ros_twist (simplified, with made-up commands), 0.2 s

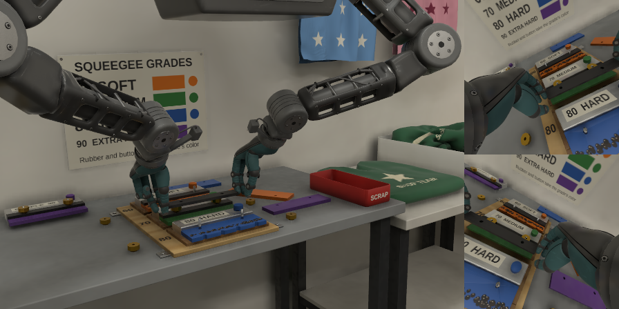R 119 -76 916, 1 17 -99, 100 -7 0, 13, tips 15 33 124, 24 61 126, 7 61 125, -10 40 66. L 134 133 917, -1 -17 -99, -100 6 0, 13, tips 15 -33 124, 24 -61 125, 6 -61 126, -10 -40 66. Base. Camera -773 578 1236, 80 -56 -21, -58 -82 -3

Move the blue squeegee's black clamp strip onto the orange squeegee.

right_twist: {linear: {x: 0.218, y: -0.016, z: 0.003}, angular: {x: 0.00, y: 0.00, z: 0.00}}
right_gripper: {position: 0.014}
right_thumb: {thumb_x: 0.000, thumb_y: 0.000, thumb_z: 0.000}
right_index: {index_x: 0.000, index_y: 0.000, index_z: 0.000}
right_middle: {middle_x: 0.000, middle_y: 0.000, middle_z: 0.000}
right_ring: {ring_x: 0.000, ring_y: 0.000, ring_z: 0.000}
left_twist: {linear: {x: 0.216, y: -0.016, z: -0.001}, angular: {x: 0.00, y: 0.00, z: 0.00}}
left_gripper: {position: 0.013}
left_thumb: {thumb_x: 0.000, thumb_y: 0.000, thumb_z: 0.000}
left_index: {index_x: 0.000, index_y: 0.000, index_z: 0.000}
left_middle: {middle_x: 0.000, middle_y: 0.000, middle_z: 0.000}
left_ring: {ring_x: 0.000, ring_y: 0.000, ring_z: 0.000}
cmd_vel: {linear: {x: 0.000, y: 0.000}, angular: {z: 0.00}}
